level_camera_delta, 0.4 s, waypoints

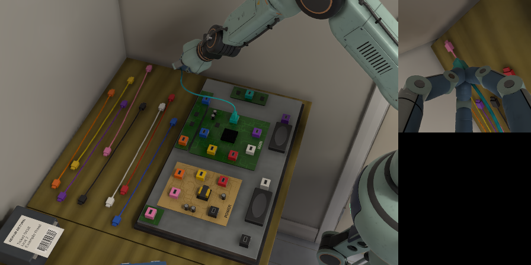R -48 981 1100, -46 75 48, -6 51 -86, 0, tips 0 -7 147, 7 4 146, -8 3 146. Base. Camera 1907, 0 76 65, 100 0 0

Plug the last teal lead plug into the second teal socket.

R554493483458537517500t500505497i493497496m507498496
